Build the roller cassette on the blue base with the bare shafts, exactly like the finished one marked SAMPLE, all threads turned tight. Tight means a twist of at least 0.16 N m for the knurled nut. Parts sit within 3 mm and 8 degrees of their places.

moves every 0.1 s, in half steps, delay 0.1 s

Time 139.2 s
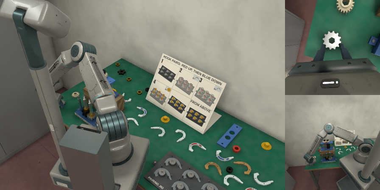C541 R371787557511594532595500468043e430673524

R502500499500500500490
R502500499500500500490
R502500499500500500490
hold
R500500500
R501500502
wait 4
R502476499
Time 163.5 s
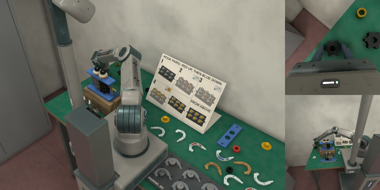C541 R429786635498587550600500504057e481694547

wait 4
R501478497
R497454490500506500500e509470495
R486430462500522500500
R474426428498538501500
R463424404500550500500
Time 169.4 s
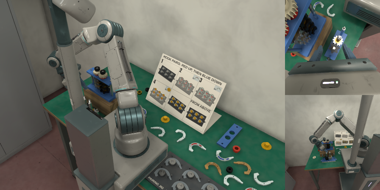C541 R418741536549587491482500402064e463645521

R483430610499466494500
R483450628499460494479
R490470640501456493500
R499486644503454494500
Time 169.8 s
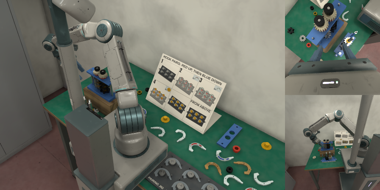C541 R415725556552585501503499400058e461647522

R511504645503452494500
R521520642503450494500
R533538635503452494500
R542550630506454494500e525542534
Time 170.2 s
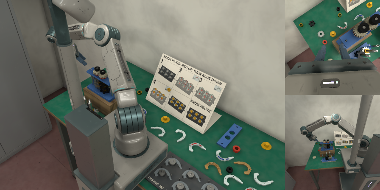C541 R418726587553583521538499408043e459657529

R550562621506456494500e535540535
R554568614504456495500e539540533
R554572612505456497500e541540532
R554572612505456497500e542546532
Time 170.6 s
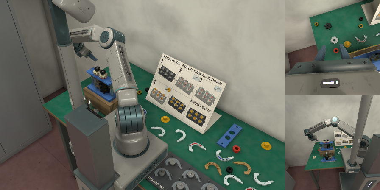C541 R426736608548580535560499420043e464663534

R554572612505458497500
R553572610505458497500
R553572610508458498500
R552572608508456498500
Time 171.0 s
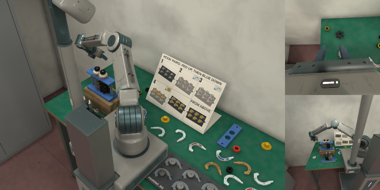C541 R437750629538578549580499440043e471673540

R552574608506456499500
R550572607506458499500e536594528
R548568599506462499500
R540562585506466499500
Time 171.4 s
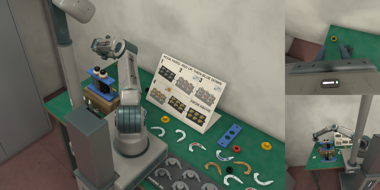C541 R447764651523576561594499465043e478688545

R529552557504476500500
R515542531504486500500
R507524512
hold
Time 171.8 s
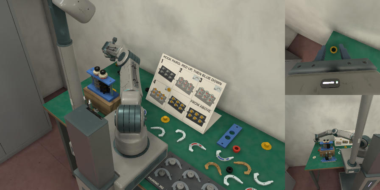C541 R453775663512574566598500482043e479704548

hold
hold
R500514500
R501528502
